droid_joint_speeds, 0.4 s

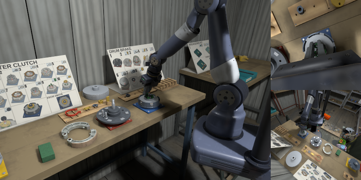R joints 16 26 108 -9 26 -159, 469 -134 78, 31 -16 -94, -48 -87 -1, 13. Torso joints 499. Base. Camera 118 814 517, 37 -84 -39, -91 -41 1

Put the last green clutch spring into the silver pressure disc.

[0.00, 0.02, 0.01, -0.01, -0.02, 0.01, 1.00, 0.000, 0.000, 0.000, 0.000]
